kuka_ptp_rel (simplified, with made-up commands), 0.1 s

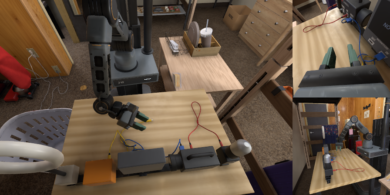R joints 16 34 115 -97 -61 -147, 525 38 124, 39 79 -47, 90 -42 4, 36. Torso joints 419. Base. Camera 785 2 667, -59 11 -80, 18 98 0

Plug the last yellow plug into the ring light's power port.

PTP_REL {A1 -0.60, A2 1.09, A3 -0.74, A4 -4.44, A5 -1.95, A6 -0.45}
